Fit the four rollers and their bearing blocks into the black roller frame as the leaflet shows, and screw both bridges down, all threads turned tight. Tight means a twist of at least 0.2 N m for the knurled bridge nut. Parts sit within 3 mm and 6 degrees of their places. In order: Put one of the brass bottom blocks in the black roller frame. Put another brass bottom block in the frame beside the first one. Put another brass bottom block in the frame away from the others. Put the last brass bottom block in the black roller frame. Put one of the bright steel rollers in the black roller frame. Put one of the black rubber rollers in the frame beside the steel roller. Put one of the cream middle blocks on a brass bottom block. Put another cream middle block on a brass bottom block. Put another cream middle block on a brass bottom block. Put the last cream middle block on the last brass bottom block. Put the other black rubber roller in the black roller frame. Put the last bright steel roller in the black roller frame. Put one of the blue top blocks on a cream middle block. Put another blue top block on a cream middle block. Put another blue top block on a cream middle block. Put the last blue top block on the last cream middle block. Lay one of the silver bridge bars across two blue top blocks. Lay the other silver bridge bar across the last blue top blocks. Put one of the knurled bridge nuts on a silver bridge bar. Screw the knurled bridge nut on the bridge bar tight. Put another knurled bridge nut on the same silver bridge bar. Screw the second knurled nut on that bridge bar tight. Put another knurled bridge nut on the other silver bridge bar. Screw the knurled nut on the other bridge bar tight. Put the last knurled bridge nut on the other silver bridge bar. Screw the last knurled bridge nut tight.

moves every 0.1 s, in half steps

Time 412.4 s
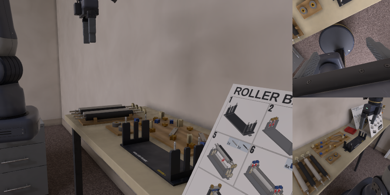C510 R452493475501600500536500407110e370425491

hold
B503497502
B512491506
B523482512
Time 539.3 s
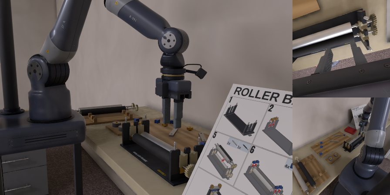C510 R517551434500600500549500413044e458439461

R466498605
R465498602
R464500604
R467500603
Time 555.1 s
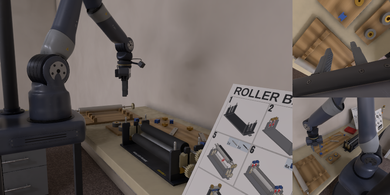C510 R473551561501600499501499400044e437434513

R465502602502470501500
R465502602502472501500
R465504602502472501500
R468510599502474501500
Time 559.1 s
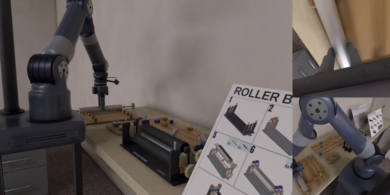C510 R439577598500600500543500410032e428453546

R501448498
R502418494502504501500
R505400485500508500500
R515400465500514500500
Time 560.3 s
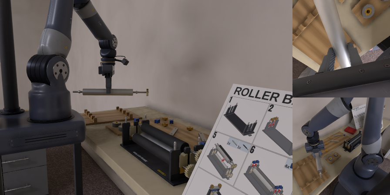C510 R455548559499600500503500400032e428430507

R539496399501530498500
R539496399501528498500
R540498397500530500500
R539498401500530500500
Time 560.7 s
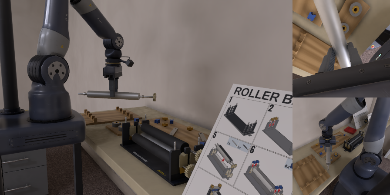C510 R465549535499600501477501403032e426427495

R541498402502530499500
R541498402510530495500
R539498407517528491500
R538498416521526487500
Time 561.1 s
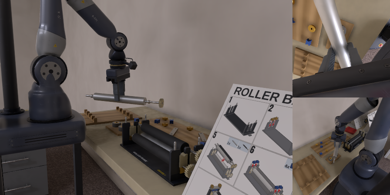C510 R473549514505599511457512411032e423426486

R538496422521524487500
R538496424521524486500
R535496425522524484500
R537496426522522482500
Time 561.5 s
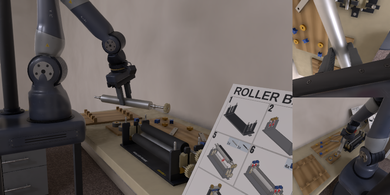C510 R481549499518595526444532423032e420426482

R537496426522522482500
R540496422521522479500
R539496420519522479500
R541496414519524479500
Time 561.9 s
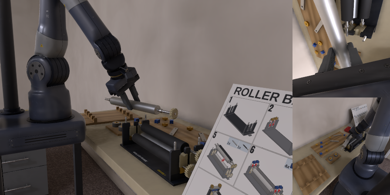C510 R490548482537586536439552440032e426426477

R541496412517524480500
R544496405515524479500
R543498400514524481500
R542504404511524485500
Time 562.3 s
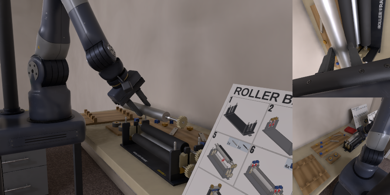C510 R498548464553576538438565456032e435429465

R538510409508520486500
R529522427505512491500
R520534448
R511534472
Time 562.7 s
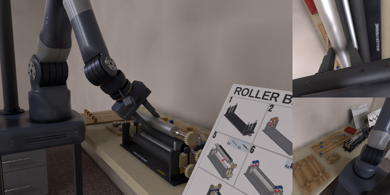C510 R506555446561571535438571465032e444436451

R505526491
R500514500
hold
hold
hold
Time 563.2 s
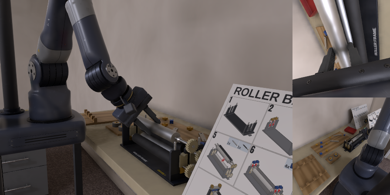C510 R506558446561571535438571465032e447439448

hold
hold
R499496502
R499496504
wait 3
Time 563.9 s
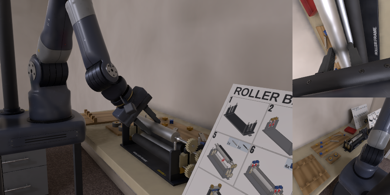C510 R506558446561571535438571465032e447438448

R498498499501502498500
R498502499
R498506499
R500506500
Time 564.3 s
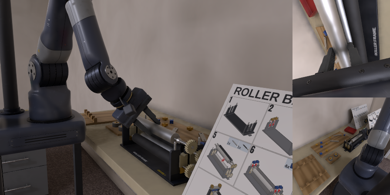C510 R506559446562571535438571466032e448439447

R500506500
R498506499
R498506499
R500506500
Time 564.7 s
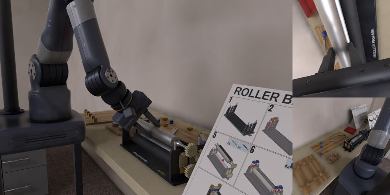C510 R506561446562571535438571466032e449441446

R499506502
R498506501
R498506501
R498506499499500498500
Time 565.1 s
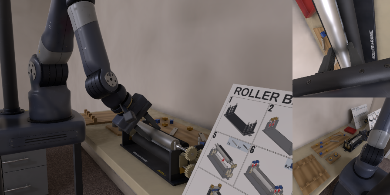C510 R506563446562571535438571466032e451442444

R500506500
R498508499500500500500
R498508499
R499506502
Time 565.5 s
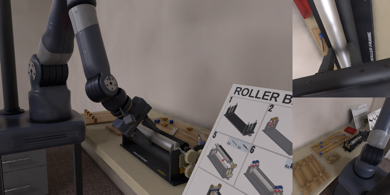C510 R506565446562571534438571466032e452444443

R499506502
R499506502
R500504500
hold
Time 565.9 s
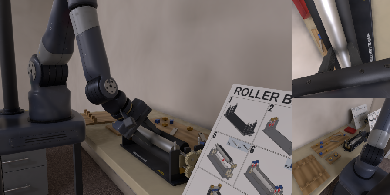C510 R506567446562570535439571466032e453445442

hold
R502504501499500502510
R502504501499500502507
R499502502
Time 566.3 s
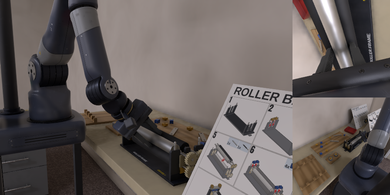C510 R507567446562570534438571466039e454445442

hold
hold
R500498500
hold
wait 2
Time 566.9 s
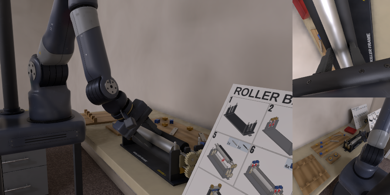C510 R506567446562571534438571466039e454445442

R485482493
R472464487499500502492
R472442487496496507500
R485430495491492516500
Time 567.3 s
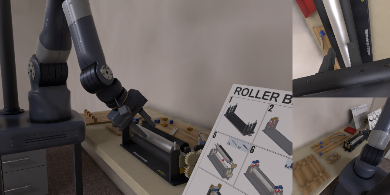C510 R502558444559574534436568463031e446439446

R506444506487492523500
R526468516483492528500
R535484521482492530500
R536492519481494530500
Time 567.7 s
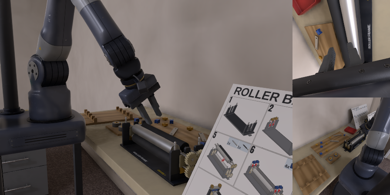C510 R507551447540588526427548451031e442433460

R533498516481494530500
R531500516481494530500
R531502516481494530500
R531502516481494528500
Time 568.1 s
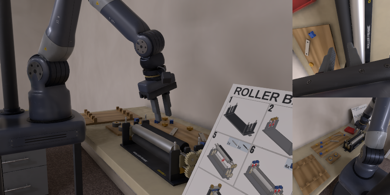C510 R515551451518597514422523442031e449434465

R533500516479492527500
R540500520480490525500
R558504530484488518500
R572506539490486512500
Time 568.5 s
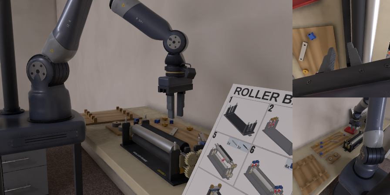C510 R526551457502600501425502434031e460439470

R583512544496486505500
R585520545500484500500
R579534543500484500500
R568544537500486500500
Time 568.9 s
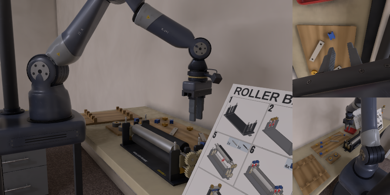C510 R543557467499600500433499426031e474449474

R547552525501490498500
R525554514501492498500
R509546505
R499532502501498498500
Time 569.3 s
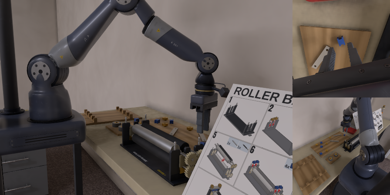C510 R549568469500600500437499423031e483457475

R498514501
R498504499
hold
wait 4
R496498499
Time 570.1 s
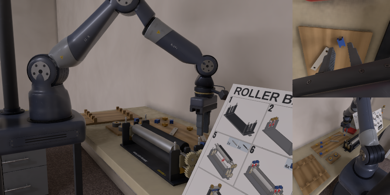C510 R549569469500600500437500422031e484458475

hold
hold
hold
R500512500
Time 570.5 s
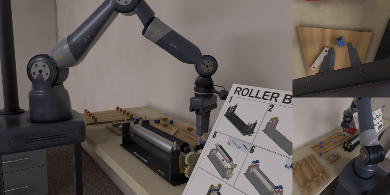C510 R549570469500600500437500422031e483458475

R500528500
R499534502500502500500
R499532502
R498526499
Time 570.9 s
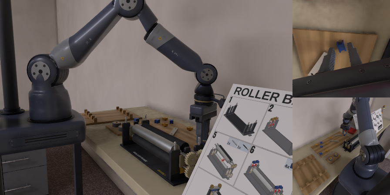C510 R549577469500600500436500423031e486462475

R498518499
R498508499
hold
hold
R498500499500500500477
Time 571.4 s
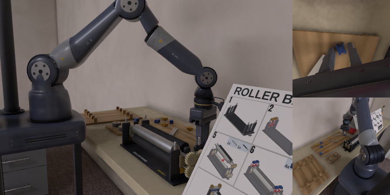C510 R549579469500600500436500423031e487463474

hold
hold
hold
hold
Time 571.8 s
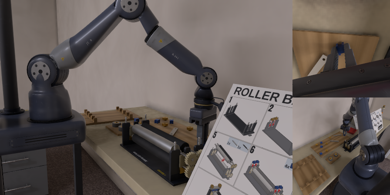C510 R549579469500600500436500423017e487463474

hold
R498476501
R498450501500498500500
R496432501500490500500
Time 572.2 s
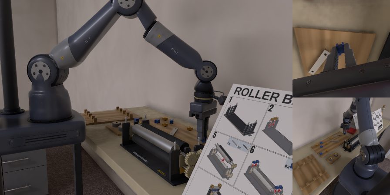C510 R549574470500600500437500423016e485460475

R491424501500482500500
R480426504500472500500
R470434508500466500500
R461446511502466501500
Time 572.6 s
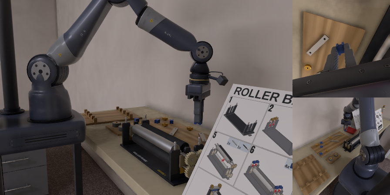C510 R544557471501600500456500410016e477451476

R454454513501466502500
R450466514499466502500
R448474513500466500500
R443480514500466500500
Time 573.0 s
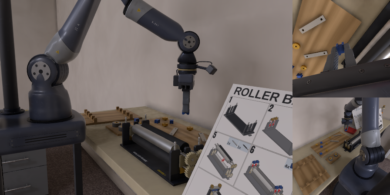C510 R533550474500600500481500402016e467442478

R443486514500466500500
R443492514500466500500
R441496515499466502500
R441498515499466502500
